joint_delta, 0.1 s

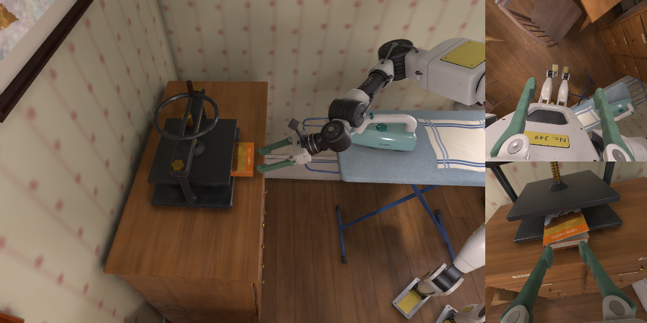R joints -18 69 29 113 -20 -58 -80, 497 -756 49, 61 -62 -50, -71 -70 0, 55. L joints 170 -5 -93 90 -79 57 -171, 350 -60 379, 0 0 -100, 0 -100 0, 124. Torso joints 509. Camera 932 -284 877, -37 -49 -79, -76 65 -5

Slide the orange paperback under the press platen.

R503503497494499504502500
